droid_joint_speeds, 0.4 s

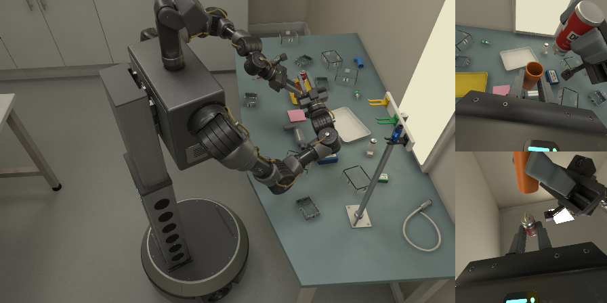R joints 29 1 -2 85 -69 20 12, 560 0 341, 15 89 43, -94 26 -20, 22. L joints 74 32 -88 120 -34 -51 -74, 566 34 249, 68 -51 -53, -61 -80 -1, 27. Torso joints 725. Base. Camera -223 -899 1255, 29 58 -76, 88 -47 -3

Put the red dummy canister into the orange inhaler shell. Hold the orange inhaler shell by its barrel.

[0.16, -0.01, -0.21, -0.43, 0.01, 0.32, 0.22, 1.00, -0.01, 0.00, 0.00, 0.00, 0.02, 0.00, 0.00, 1.00, 0.000, 0.000, 0.000, 0.000]
